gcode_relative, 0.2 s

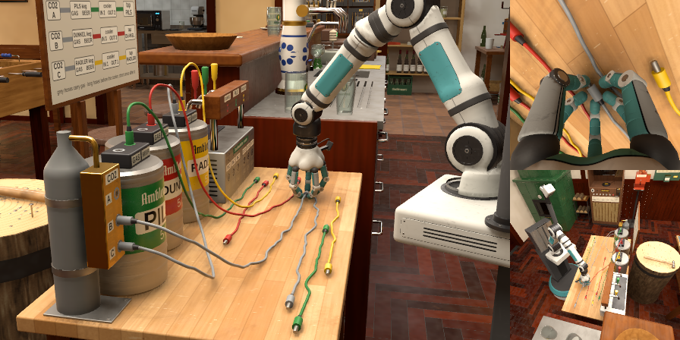R 553 -87 16, 7 -15 -99, -40 90 -17, 30, tips 0 -26 146, 23 -8 144, 13 17 144, -13 18 144, -20 -7 144. Base. Camera -281 1355 547, 56 -79 -27, -82 -58 0

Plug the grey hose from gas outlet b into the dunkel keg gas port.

G91 G1 X-1.1 Y1.1 Z0.2 A-5.8 B-2.3 C0.1 S30.3
M100 (thumb) 0.0 -1.1 0.4
M100 (index) 1.3 -0.5 0.9
M100 (middle) 0.6 1.4 1.0
M100 (ring) -0.8 1.9 1.7
M100 (little) -1.1 -1.0 0.5
